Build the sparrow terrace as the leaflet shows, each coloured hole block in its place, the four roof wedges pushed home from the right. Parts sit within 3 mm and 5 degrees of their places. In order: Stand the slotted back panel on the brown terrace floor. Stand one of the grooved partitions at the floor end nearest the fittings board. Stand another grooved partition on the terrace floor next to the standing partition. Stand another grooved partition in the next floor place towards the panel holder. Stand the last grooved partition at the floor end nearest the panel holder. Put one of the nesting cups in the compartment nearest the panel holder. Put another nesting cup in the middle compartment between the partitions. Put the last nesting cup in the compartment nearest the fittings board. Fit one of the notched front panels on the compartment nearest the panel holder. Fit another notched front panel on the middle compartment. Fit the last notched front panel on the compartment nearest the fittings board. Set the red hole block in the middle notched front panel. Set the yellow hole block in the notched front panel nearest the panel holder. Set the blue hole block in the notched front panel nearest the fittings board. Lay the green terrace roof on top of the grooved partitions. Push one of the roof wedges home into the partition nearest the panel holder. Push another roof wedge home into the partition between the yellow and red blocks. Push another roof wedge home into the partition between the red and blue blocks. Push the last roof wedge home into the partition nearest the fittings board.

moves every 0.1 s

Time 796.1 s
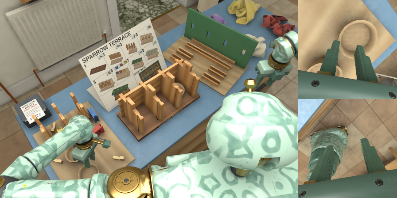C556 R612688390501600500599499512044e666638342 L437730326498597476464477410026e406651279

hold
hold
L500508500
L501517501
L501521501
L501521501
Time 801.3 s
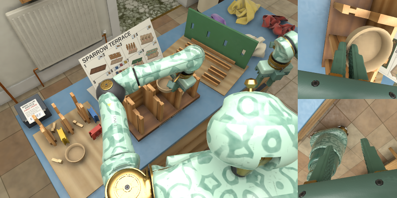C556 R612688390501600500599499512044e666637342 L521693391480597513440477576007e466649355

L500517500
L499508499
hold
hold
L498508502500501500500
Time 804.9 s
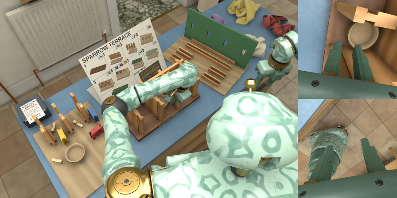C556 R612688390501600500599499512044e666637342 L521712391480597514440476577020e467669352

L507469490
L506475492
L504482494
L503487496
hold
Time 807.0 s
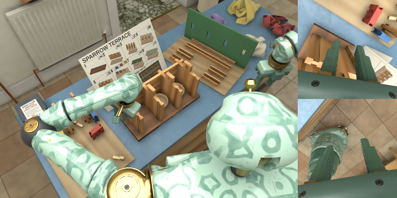C556 R612688390501600500599499512044e666637342 L466697359477597506416477549026e418648321

L456524477499490501500
L458528478500491501500
L459530478500491500500
L460531478500491500500
L460531479500491500500
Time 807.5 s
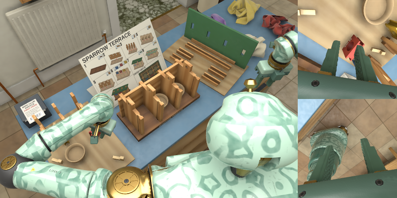C556 R612688390501600500599499512044e666637342 L443713348477597501408477533026e408654296

L461530480500491500500
L463528481500492500500
L469525483500493500500
L475521486500494501500
L484517491
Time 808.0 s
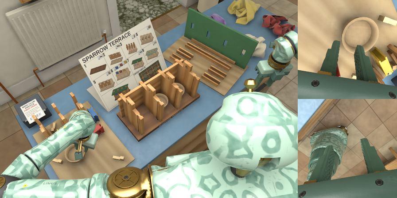C556 R612688390501600501599499512044e666637342 L426727339476597498405477521026e406652280

L493515496501498500500
L498509499
L500502500500500500500
hold
hold
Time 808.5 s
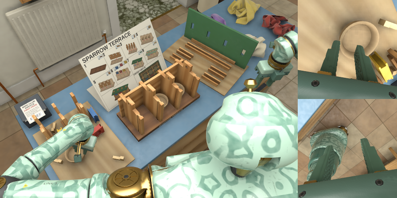C556 R612688390501600501599499512044e666637342 L425730339476597498405477520026e406652280

L500508500
L500516500
L501520500
L501520499
L500516499
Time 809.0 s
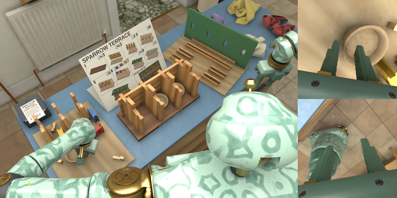C556 R612688390501600500599499512044e666637342 L425739339476597498405477520026e406655282

L500511500
L501506500
hold
hold
L499499500500500500474
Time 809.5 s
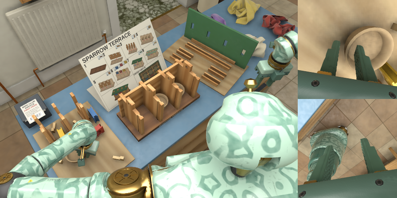C556 R612688390501600501599499512044e666637342 L425742339476597498405477520026e406656283

hold
hold
hold
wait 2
L501489500
L504478501500501500500
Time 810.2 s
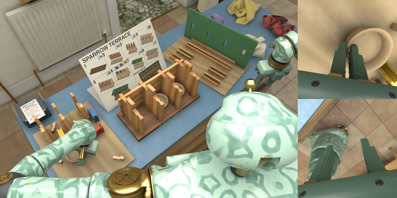C556 R612688390501600500599499512044e666637342 L425740339476597498405477520007e406656283

L513469506500504500500
L521463511500507500500
L526459513499509500500
L529457514499510500500
L530456515500511500500
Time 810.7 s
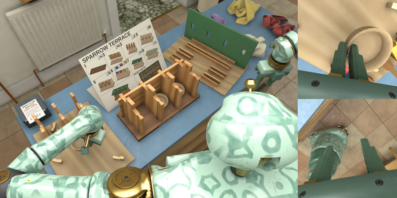C556 R612688390501600500599499512044e666637342 L436720344476597501408477532007e406654287

L531456515500511500500
L531457515500510500500
L531457515500510500500
L532458516500510500500
L534461517499511500500
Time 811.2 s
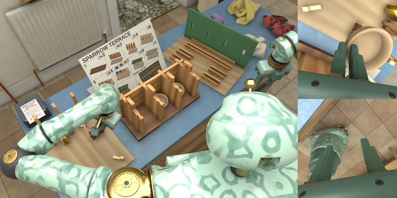C556 R612688390501600501599499512044e666637342 L453697352477597506416477549007e410651303

L538466519499511500500
L542472520500511500500
L546479522501511500500
L548487523500511500500e530484544
L549494523500511499500e535484541
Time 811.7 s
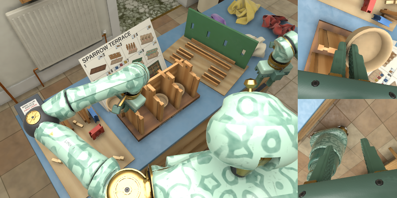C556 R612688390501600501599499512044e666637342 L476683363478597510428477566007e423641328

L549499523501510499500
L546507522501509499500
L540515519501508499500
L526523512501506499500
L513528506
